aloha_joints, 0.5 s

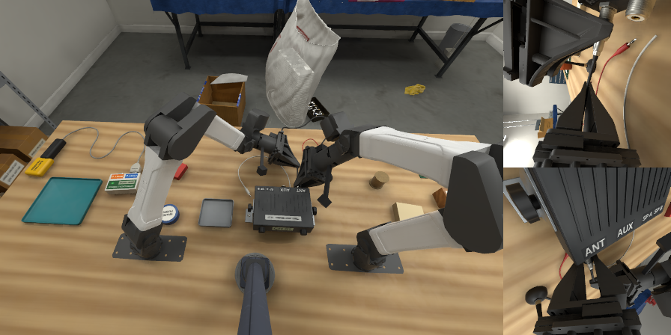R joints 21 -11 135 36 64 28, 251 -125 55, 11 52 -85, 1 85 52, 17. L joints 38 39 107 -24 33 67, 330 -124 54, -16 -94 -29, -3 29 -96, 4. Camera -88 4 634, 57 3 -82, 5 -100 0
[0.668, 0.683, 1.872, -0.425, 0.568, 1.165, 0.06, 0.371, -0.183, 2.364, 0.627, 1.111, 0.492, 0.23]

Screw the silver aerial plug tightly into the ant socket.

[0.668, 0.683, 1.872, -0.425, 0.568, 1.165, 0.02, 0.654, -0.034, 2.111, 0.907, 1.591, 0.659, 0.17]
